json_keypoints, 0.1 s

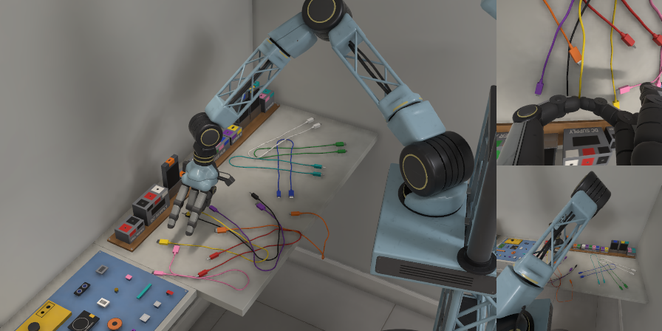R 716 -61 880, 8 14 -99, 19 97 15, 0, tips 0 -10 159, 30 111 168, 0 8 162, -30 113 166. Base. Camera 116 1435 2290, 22 -76 -61, -96 -27 -2
{"arm": {"points": [706.7, -78.6, 998.3, 713.9, -71.1, 878.3, 717.7, -51.8, 881.4], "thumb": [0.0, -9.7, 158.8], "index": [30.3, 110.9, 168.0], "middle": [0.0, 7.9, 162.0], "ring": [-30.3, 113.4, 165.8]}, "base": [0.0, 0.0, 0.000]}

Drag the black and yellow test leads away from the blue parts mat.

{"arm": {"points": [698.4, -98.2, 996.1, 706.4, -91.6, 876.2, 712.4, -72.8, 879.2], "thumb": [0.0, 2.1, 150.3], "index": [30.3, 103.9, 173.0], "middle": [0.0, -13.9, 146.5], "ring": [-30.3, 105.4, 170.8]}, "base": [0.1, 0.0, 0.000]}
